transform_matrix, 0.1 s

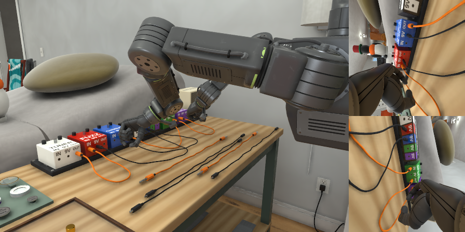R 565 -210 835, 4 -64 -77, 100 6 0, 7, tips 15 25 91, 15 54 91, 6 37 62, -8 34 55, -18 33 50. L 584 196 834, -2 64 -77, -100 -3 -1, 7, tips 14 -25 90, 15 -54 91, 6 -36 63, -8 -34 55, -18 -33 50. Base. Camera -13 725 1135, 59 -77 -25, -80 -60 -1
right matrix: -0.048 0.998 0.041 0.565 0.765 0.063 -0.641 -0.210 -0.643 0.000 -0.766 0.835; gripper: 0.007; thumb: 0.015 0.025 0.091; index: 0.015 0.054 0.091; middle: 0.006 0.037 0.062; ring: -0.008 0.034 0.055; little: -0.018 0.033 0.050
left matrix: 0.030 -0.999 -0.018 0.584 -0.766 -0.035 0.641 0.196 -0.642 -0.005 -0.767 0.834; gripper: 0.007; thumb: 0.014 -0.025 0.090; index: 0.015 -0.054 0.091; middle: 0.006 -0.036 0.063; ring: -0.008 -0.034 0.055; little: -0.018 -0.033 0.050
base: 0.000 0.000 0.000

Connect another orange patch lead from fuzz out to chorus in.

right matrix: -0.048 0.998 0.041 0.566 0.765 0.063 -0.642 -0.210 -0.643 0.001 -0.766 0.835; index: 0.015 0.054 0.092; middle: 0.005 0.037 0.062; ring: -0.008 0.033 0.055
left matrix: 0.030 -0.999 -0.018 0.585 -0.766 -0.035 0.641 0.196 -0.642 -0.005 -0.767 0.834; index: 0.015 -0.053 0.091; middle: 0.006 -0.036 0.062; little: -0.018 -0.033 0.049
base: -0.004 0.000 0.000
